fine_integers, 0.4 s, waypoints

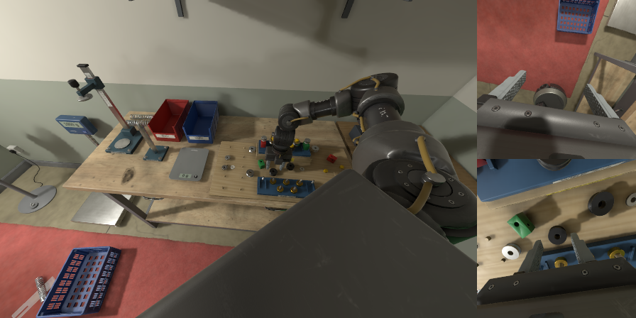R 390 -435 62, 1 0 -100, -62 -79 -1, 54. L 447 758 215, 1 0 -100, 79 -61 1, 110. Base. Head -32 52. Camera 89 -41 696, 54 -33 -78, -54 -84 -1
38970,-43451,6190,-29623,10200,-157,5356,44651,75844,21518,28149,13905,204,11000,0,0,0,-5647,9006

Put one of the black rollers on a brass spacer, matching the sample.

38823,-43430,2531,-29632,10208,-134,5356,44659,75863,21539,28155,13897,211,11000,1,0,0,-5642,9005
